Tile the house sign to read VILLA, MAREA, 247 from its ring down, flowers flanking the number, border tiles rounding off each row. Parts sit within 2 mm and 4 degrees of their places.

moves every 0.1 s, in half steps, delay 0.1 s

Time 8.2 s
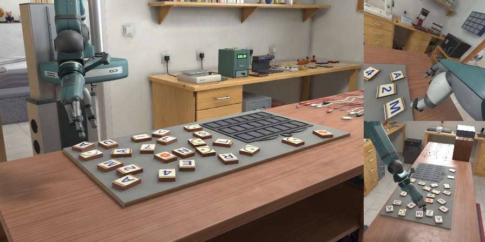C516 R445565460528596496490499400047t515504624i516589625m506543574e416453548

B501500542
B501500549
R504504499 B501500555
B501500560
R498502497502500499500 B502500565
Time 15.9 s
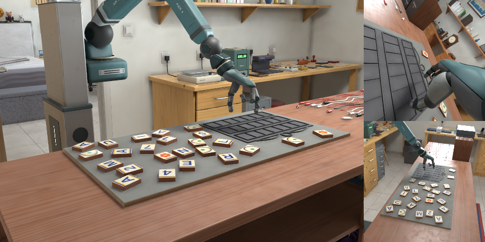C516 R554575549499599483594495465047t515504624i516589625m506543574e473461596

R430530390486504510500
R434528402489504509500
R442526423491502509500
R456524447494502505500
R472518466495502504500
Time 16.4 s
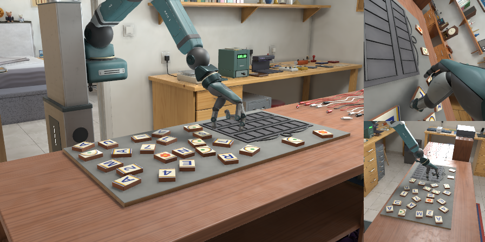C516 R535583520489596473593500463047t515504624i516589625m506543574e469467583

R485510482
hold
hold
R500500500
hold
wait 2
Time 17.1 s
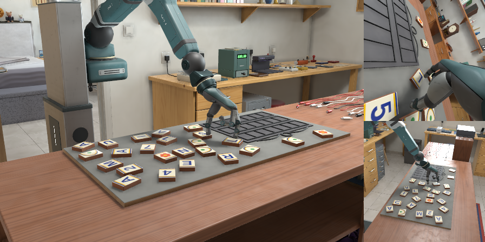C516 R532586516488595471593500462047t515504624i516589625m506543574e468469580

hold
R521498498504504498500
R539496493509508494500
R542498493511508495500
R532502496507506497500
R517502500504504498500
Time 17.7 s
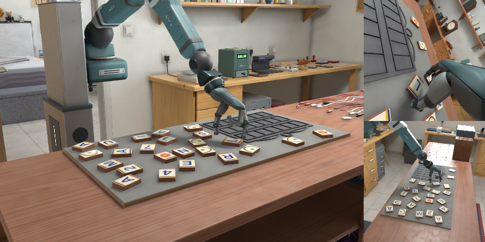C516 R539585515489597477591500458047t515504624i516589625m506543574e470472580

hold
R500500500500500500500
hold
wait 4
R503516500
R504530501
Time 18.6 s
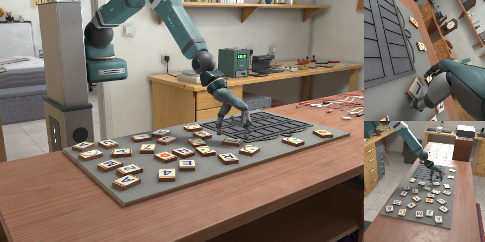C516 R540586514489597478590500457047t515504624i516589625m506543574e471474580

R503528502
R502516501t500506500i500494500
R500506500t500512500i500488500
Rt500512500i500488500
Rt500511500i500488500
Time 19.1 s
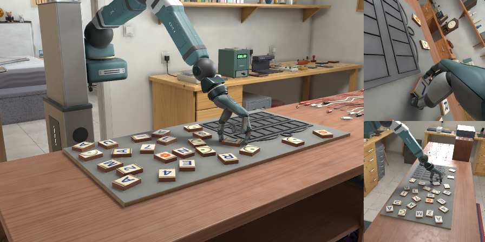C516 R541591515490597478590500457038t515510624i515583625m506543574e473477579

Rt500501500i500499500
Rt500505499i500493499m500500499
Rt501513499i501486498m500500497
Rt501519498i502480497
Rm500500497
Rt501521496i502479496m500500497
Rm500500497
Rm500500497
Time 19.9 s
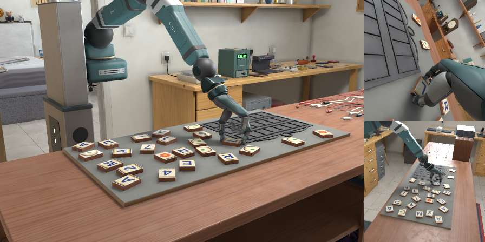C516 R541591515489597478590500457033t515514624i515579625m506543570e473477579

R500500500m500500497
R500494500
R500488500t502521497m500500497
R500478500
R496472499501502498500
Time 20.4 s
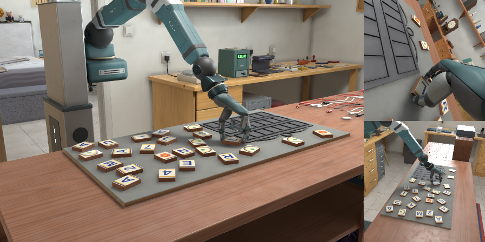C516 R541590515489597478590500457033t515514624i515579625m506543566e473477579

R475470507505512496500m500501498
R450472516511522491500
R416476529517538483500
R394482540522550476500
R379490547526558474500
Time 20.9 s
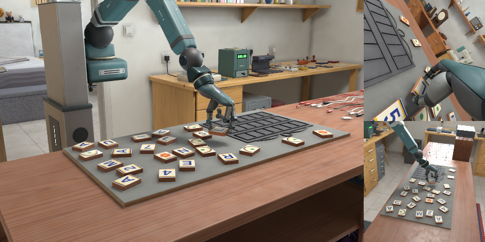C516 R528583520496599489579497439033t515514624i515579625m506544563e466466582

R374496554527560472500
R387502553524556476500
R403508547520548478500
R433514533514536483500
R459514520510522490500
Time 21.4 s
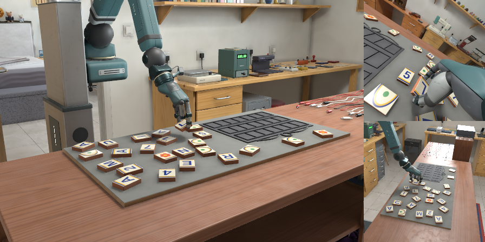C516 R502582533517598505543498410033t515514624i515579625m506544563e454453585

R480510508505510496500
hold
hold
hold
hold
R500512500500498503500t500519497i503481497m500501499
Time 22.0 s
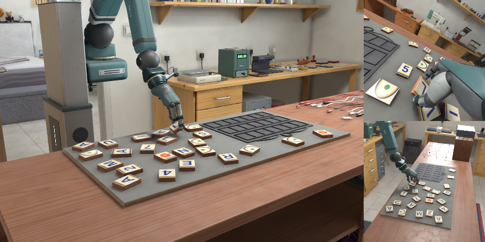C516 R497584535522597508534500406033t515514624i515579625m506544563e452453585

R502524501t500515498i502484498
R502522501499498502500t500513499i502486499
R500516500t500511499i501488499
R502512501t500510499i501489499
R506512502501500498500t500510499i501490499
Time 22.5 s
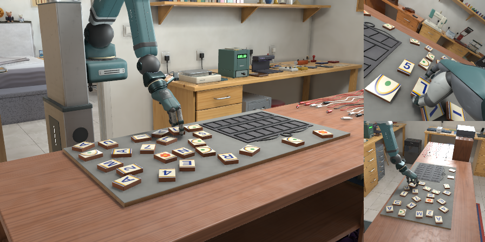C516 R497588536520598508535500406034t515513624i515579626m506545562e454455582

R508514503t500509499i501491499
R505512503t500506499i500493499
R502508501t500502500i500498500
R502506501t501499500i500501500
Rt500497500i500503500
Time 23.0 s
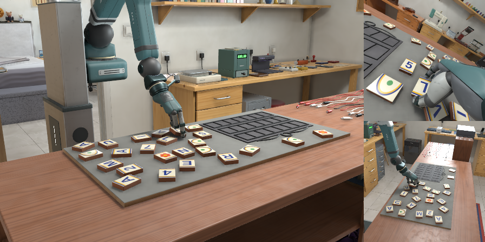C516 R498591536521597508535500406036t514512624i515580626m506545562e455457581

Rt500495500i500505500
Rt501491500i500510500m500499505
Rt501494500i500511499m500498507
Ri500510499m500499508
Ri500503500m500499507
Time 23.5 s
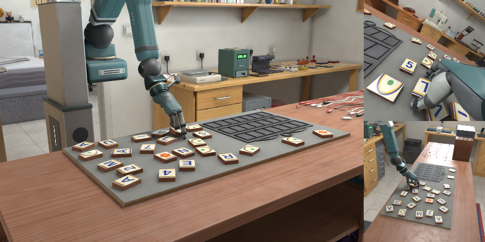C516 R498591536521597508535500406048t515504624i515590625m506544568e456458581

Ri500498500m500500505
R500496500
R500486500i500497500
R499478502499498502500
R498476503499486512500
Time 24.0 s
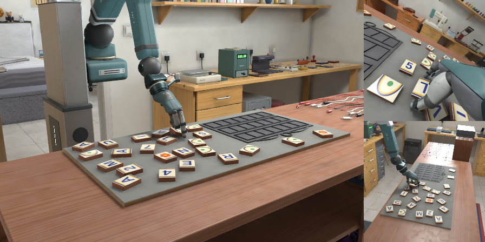C516 R498589536521597508535500406048t515504624i515590625m506543574e455457582

R497478505500472524500
R497478505501458537500
R493480507502444546500
R490482508506434548500
R489486509510428549500
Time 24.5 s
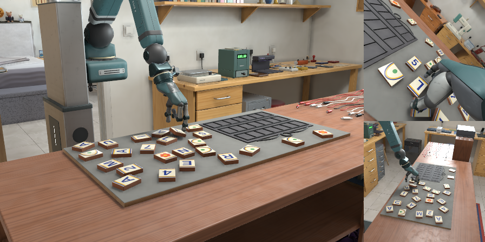C516 R496584537494599510560512421048t515504624i515589625m506543574e453452586

R490488508512426545500
R489490505515422542500
R489490505515420538500
R490492503520420534500
R493494500523420530500
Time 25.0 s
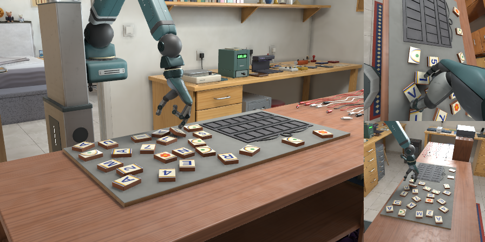C516 R491580539451587499585548477048t515504624i515589625m506543574e455453586

R494496498526420526500
R498498496528420522500
R501500496533420519500
R505504496536420515500
R508508496539422510500
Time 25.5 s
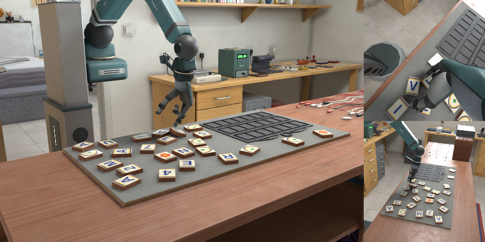C516 R490579537441577478562562549048t515504624i515589625m506543574e462462581

R512510496543424508500
R515512496545424505500
R520514497549426500500
R521516498551430497500
R522520501548440497500
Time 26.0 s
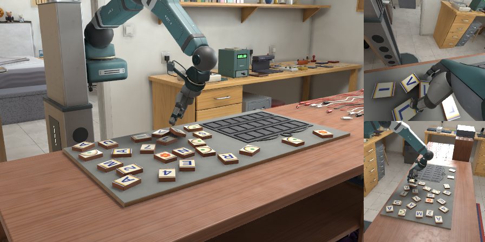C516 R494582536458587474500529596048t515504624i515589625m506543574e469477575

R519522501542452495500
R515518503531466495500
R510512502520478497500
R506506502510490497500
R502504501503496500500
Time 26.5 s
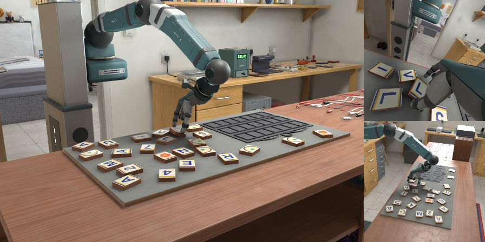C516 R499587536468594488467500594048t515504624i515589625m506543574e474494572

hold
hold
hold
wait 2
R500476500
R500452500
